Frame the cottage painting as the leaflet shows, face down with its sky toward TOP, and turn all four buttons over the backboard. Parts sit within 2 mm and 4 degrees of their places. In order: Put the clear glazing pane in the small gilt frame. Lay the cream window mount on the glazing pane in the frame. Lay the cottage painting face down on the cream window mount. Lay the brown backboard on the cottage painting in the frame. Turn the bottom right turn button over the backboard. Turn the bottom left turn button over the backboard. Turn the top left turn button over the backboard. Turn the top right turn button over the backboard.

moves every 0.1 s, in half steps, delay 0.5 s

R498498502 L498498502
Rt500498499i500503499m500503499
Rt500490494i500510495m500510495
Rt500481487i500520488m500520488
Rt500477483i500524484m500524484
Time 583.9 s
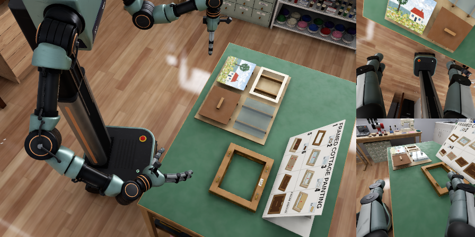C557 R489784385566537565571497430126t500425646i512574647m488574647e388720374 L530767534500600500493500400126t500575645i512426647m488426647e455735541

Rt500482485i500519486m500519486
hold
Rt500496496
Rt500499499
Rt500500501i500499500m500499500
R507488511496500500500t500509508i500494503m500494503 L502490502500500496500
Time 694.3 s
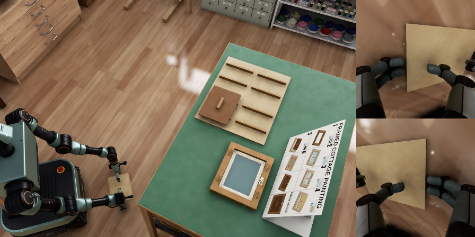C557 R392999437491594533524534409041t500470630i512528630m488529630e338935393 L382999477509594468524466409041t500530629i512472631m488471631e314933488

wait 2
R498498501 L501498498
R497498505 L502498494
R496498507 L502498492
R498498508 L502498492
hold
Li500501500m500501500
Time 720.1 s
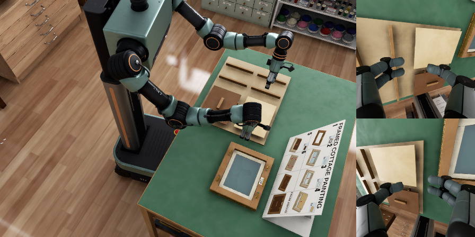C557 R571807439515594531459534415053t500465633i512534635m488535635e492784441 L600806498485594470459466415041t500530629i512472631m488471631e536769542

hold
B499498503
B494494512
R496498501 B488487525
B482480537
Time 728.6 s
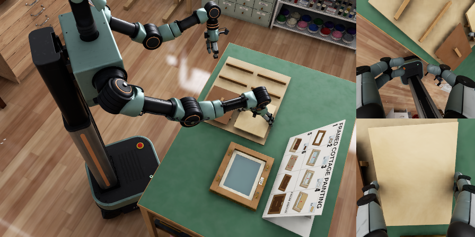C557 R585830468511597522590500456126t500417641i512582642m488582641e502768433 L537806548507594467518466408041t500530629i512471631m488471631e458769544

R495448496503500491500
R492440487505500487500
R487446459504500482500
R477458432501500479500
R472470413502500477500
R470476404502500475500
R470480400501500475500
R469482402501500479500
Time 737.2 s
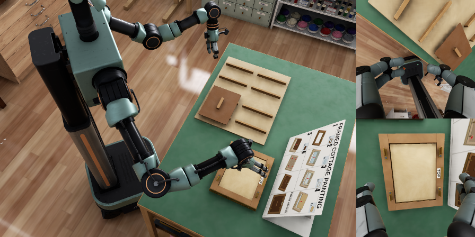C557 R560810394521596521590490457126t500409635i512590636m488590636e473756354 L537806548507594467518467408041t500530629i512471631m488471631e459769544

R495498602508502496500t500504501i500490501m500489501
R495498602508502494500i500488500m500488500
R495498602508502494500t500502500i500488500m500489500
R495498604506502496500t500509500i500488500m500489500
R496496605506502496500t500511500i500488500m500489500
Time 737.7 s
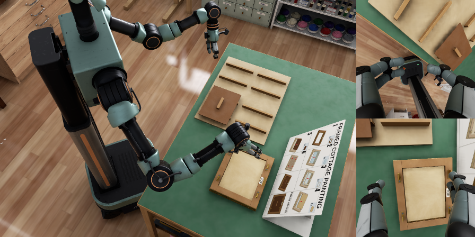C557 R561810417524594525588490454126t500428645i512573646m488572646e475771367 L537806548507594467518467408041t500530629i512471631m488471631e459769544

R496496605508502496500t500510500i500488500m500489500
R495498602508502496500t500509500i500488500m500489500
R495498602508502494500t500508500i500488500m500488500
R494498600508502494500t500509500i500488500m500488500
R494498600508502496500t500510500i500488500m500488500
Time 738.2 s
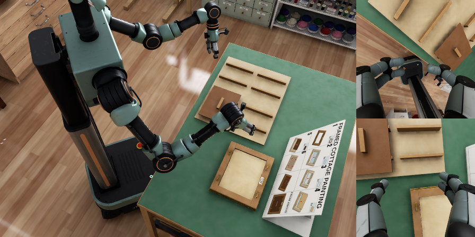C557 R561810444528591531587489452102t500436646i512554647m488555647e477787393 L537806548507594467518467408041t500530629i512471631m488471631e459769544

R497498592506502496500t500510500i500488500m500488500
R498498582506502496500t500510500i500489500m500488500
R495498566505502498500t500509500i500495500m500494500
R496498547505500498500t500512500i500496500m500496500
R497498527t500512500m500498500
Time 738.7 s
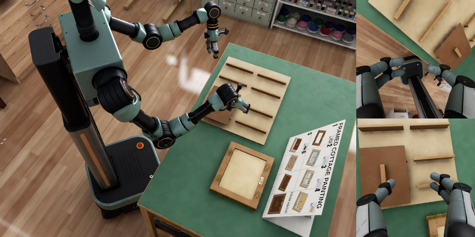C557 R561810472532587537586490450070t500450646i512536647m488537647e475792421 L537806548507594467518467408041t500530629i512471631m488471631e459769544

Rt500506500i500499500
R498498499t500503499i500496499m500496499
Rt500505499i500499500m500499500
Rt500504499i500498500m500498500
Rt500507498i500497499m500497499
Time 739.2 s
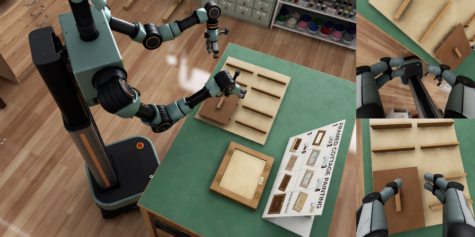C557 R561810491535584541585490448042t500466646i512525647m488525647e471790440 L537806548507594467518466408041t500530629i512471631m488471631e459769544

R499498497t500502500i500501500m500501500
R499500497
hold
hold
hold
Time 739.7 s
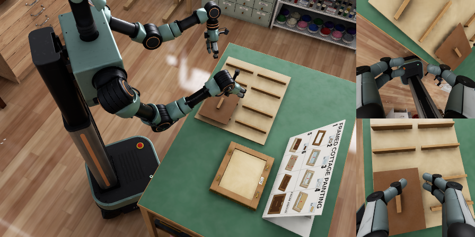C557 R561810491535584541585490448031t500474645i512522646m488522647e471790441 L537806548507594467518466408041t500530629i512471631m488471631e459769544

B496498503
B485492511
B472485521
R492492493 B463479528
B461479529
B469483523
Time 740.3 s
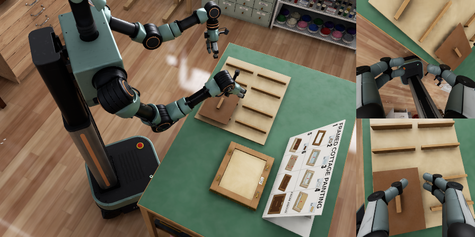C557 R561810491535584541585490448030t500475645i512523646m488523647e471790440 L537806548507594467518466408041t500530629i512471631m488471631e459769544

B481490513
hold
hold
hold
hold
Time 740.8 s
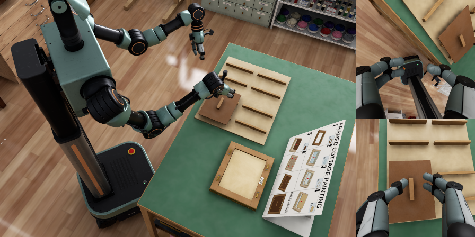C557 R545809489532584544589490456031t500475645i512523646m488523647e462791433 L516805544510594468526467409041t500530629i512471631m488471631e442770535

hold
hold
hold
hold
hold
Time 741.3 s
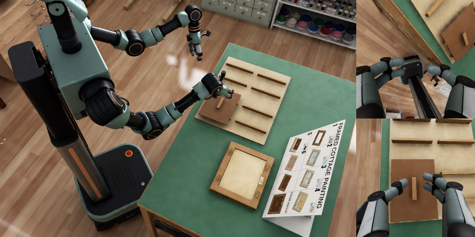C557 R545810490530585544590490457031t500475645i512523646m488523647e460790431 L515807545509594468527466410041t500530629i512471631m488471631e438769532

hold
R496500498496500503500
R497504496490502506500
R499508497484502510500
R498510499481502513500
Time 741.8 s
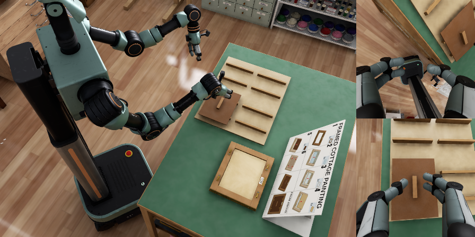C557 R544810490531584544590490457031t500475645i512523646m488523647e460790430 L515807544510594468527466410041t500530629i512471631m488471631e437769532

R498512499479502517500
R499514497476502518500
R500514496474502517500
R499514497474502517500
R499516497477502516500
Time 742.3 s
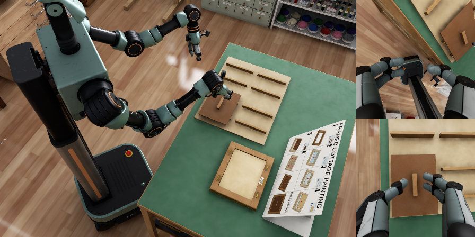C557 R544812489526589537590492457031t500475645i512523646m488523647e462789433 L514806544510594468527466410041t500530629i512471631m488471631e437769532

R497520496481502513500
R497528496487502509500
R499536497492500507500
R499534497496500505500
R498522499498500504500
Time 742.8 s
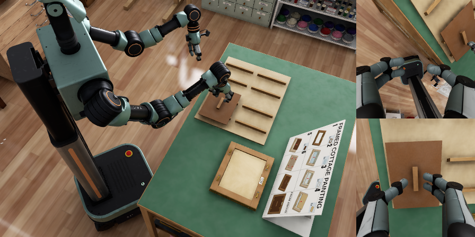C557 R544816488511598516590497456031t500475645i512523646m488523647e470781440 L514806544510594468527466410041t500530629i512471631m488471631e437769532

R498510499
hold
hold
Rt500504500i500496500m500496500
Rm500495500
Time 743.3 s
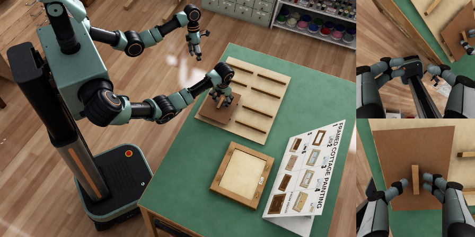C557 R544825488503600506590500456031t500475645i512523646m488523647e474776442 L515806544510594468527466410041t500530629i512471631m488471631e437769532

Rt500504500i500495500m500495500
Rt500504500i500495500m500495500
Rt500504500i500495500m500495500
Rt500504500i500495500m500495500
Rt500504500i500495500m500495500
Rt500504500i500495500m500495500
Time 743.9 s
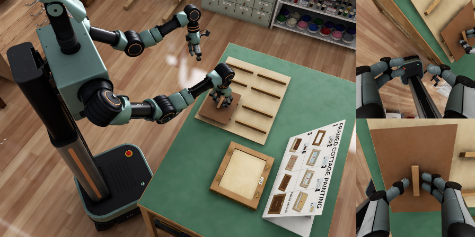C557 R544826488503600506590500456024t500479645i512520646m488520647e475776442 L514806544510594468527466410041t500530629i512471631m488471631e437769532

Rt500504500i500498500m500499500
Rt500505498i500496498m500496498
Rt500510495i500492496m500491496
Rt500515493i500488495m500487495
Rm500488495
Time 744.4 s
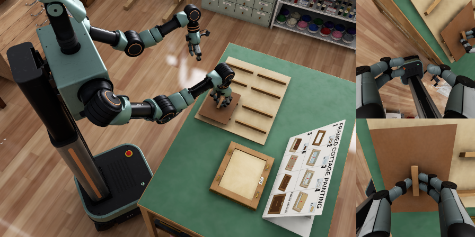C557 R544826488503600506590500456012t500484645i512513647m488513647e475776442 L515806544510594468527466410041t500530629i512471631m488471631e437769532

Ri500488495m500488495
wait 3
R498482499502500496500
R497464496505500494500
R497446492507500490500
R500436480506500487500
R508446451505500485500
R516462419503500484500
R518476400501502483500
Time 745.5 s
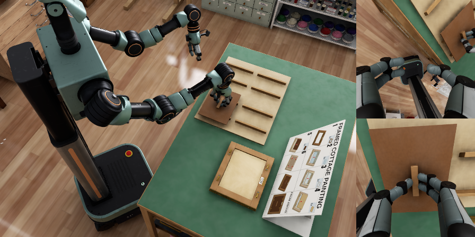C557 R544825488504600507590500456009t500486645i512512646m488512646e474776442 L515806544510594468527466410041t500530629i512471631m488471631e437769532

R520480392502502481500
R518484391502500481500
R518484391502500481500
R519484394501500485500
R523488391499500488500
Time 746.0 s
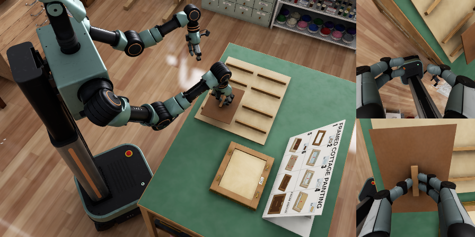C557 R546812478516598512589491456009t500486645i512512646m488512646e470783436 L514806544510594468527466410041t500530629i512471631m488471631e437769532

R524496394496502498500
R522506393491502509500
R522510393490500517500
R523512396489500519500
R523512396489502519500
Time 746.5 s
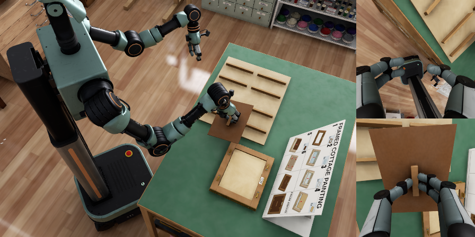C557 R551807449532594513586476455009t500486645i512512646m488512646e470790408 L514806544510594468527466410041t500530629i512471631m488471631e437769532

R522514398489502519500
R521514404491500520500
R518514416491500518500
R512526442494500517500
R506540468497500516500
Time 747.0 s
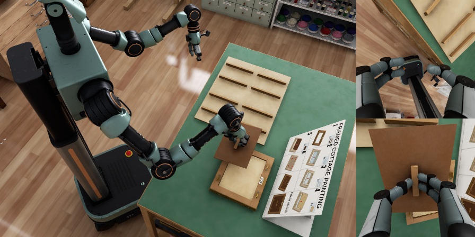C557 R557810420524597506588481456009t500486645i512512646m488512646e477782382 L515806544510594468527466410041t500530629i512471631m488471631e437769532

R501538489498500513500
R498526499498500508500
R496512503498500504500
hold
hold
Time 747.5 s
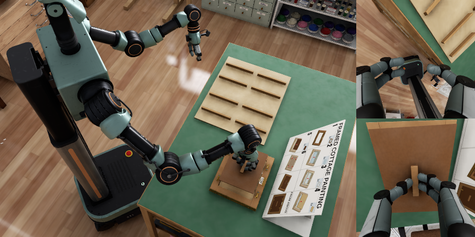C557 R562815396506600499590494456009t500486645i512512646m488512646e483773375 L515806544510594468527467410041t500530629i512471631m488471631e437769532

hold
hold
R497496501
hold
hold
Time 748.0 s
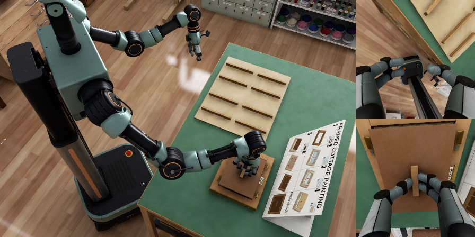C557 R563822394499600498590501456009t500486645i512512646m488512646e485773380 L515806544510594468527467410041t500530629i512471631m488471631e437769532

hold
hold
R496494503
hold
hold
R496496500
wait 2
R498500499501500498500
R499502497501500494500
R497502496501500494500
R497502496501502494500
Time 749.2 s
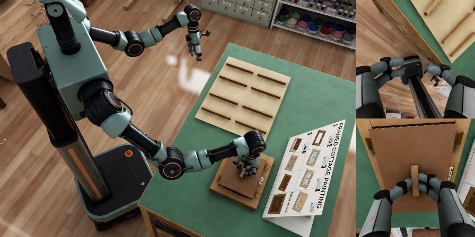C557 R562822395499600498590500456009t500486645i512512646m488512646e485773380 L515806544510594468527467410041t500530629i512471631m488471631e437769532

R499506497503502495500
R497508501
R494504504
R491502505
R493500506502500501500
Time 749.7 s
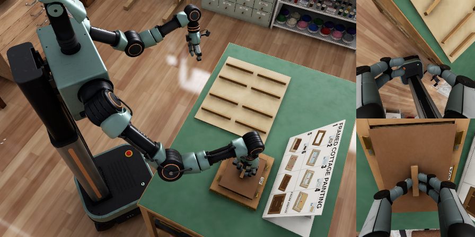C557 R563823394502600499590498457009t500486645i512512646m488512646e484774378 L515806544510594468527467410041t500530629i512471631m488471631e437769532

R499500506505500504500
R503500508505500504500
R505500509504500502500
R500502504505500498500
R496504500506500496500
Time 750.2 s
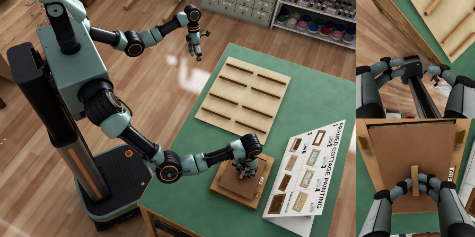C557 R562825394504600500590497456009t500486645i512512646m488512646e482775377 L515806544510594468527467410041t500530629i512471631m488471631e437769532

R496502498
R496500498503500499500
hold
hold
hold
